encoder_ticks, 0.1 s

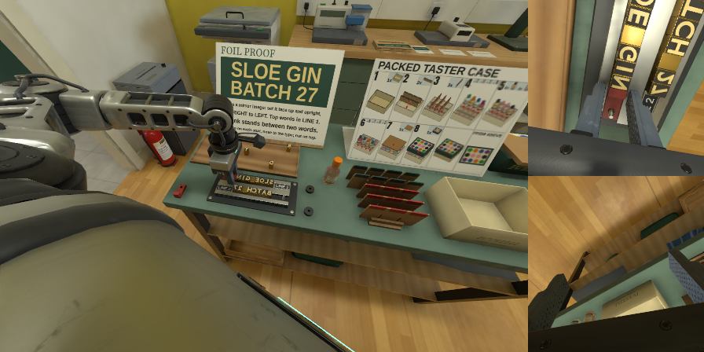R joints 154 85 -128 129 -70 107 -135, 286 -339 256, 0 0 -100, 0 100 0, 110. L joints 55 73 -72 125 -107 83 -18, 332 289 38, 0 0 -100, -94 -35 0, 25. Torso joints 408. Base. Head 31 52. Camera 104 39 454, 53 32 -79, 52 -85 0
3805,3019,589,3511,1254,3269,508,110,2677,2880,1227,3473,832,2991,1845,25,408,0,0,2048,2406,2639

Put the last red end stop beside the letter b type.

3805,3019,589,3511,1254,3269,508,110,2695,2895,1246,3490,861,3015,1859,25,408,0,0,2048,2406,2639
